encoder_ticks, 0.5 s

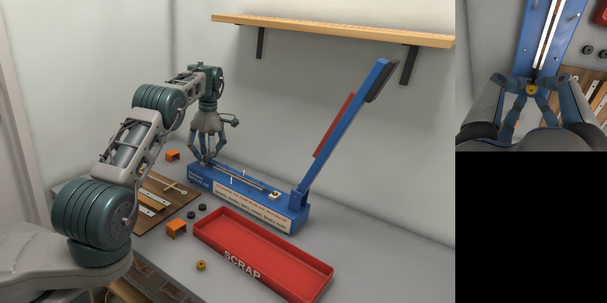R joints 46 -63 51 44 -2 85 -129, 668 32 106, 0 0 -100, -84 54 0, 30, tips 0 -25 157, 26 0 157, 0 24 157, -25 0 158. Torso joints 588. Base. Camera -69 -572 587, 74 51 -44, 60 -80 6
2573,1332,2632,2543,2026,3016,583,30,0,-25,157,26,0,157,0,24,157,-25,0,158,588,0,0,2048

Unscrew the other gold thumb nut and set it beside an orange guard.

2555,1351,2612,2572,2036,3007,900,30,0,-25,158,24,0,157,0,25,157,-25,0,158,585,0,0,2048
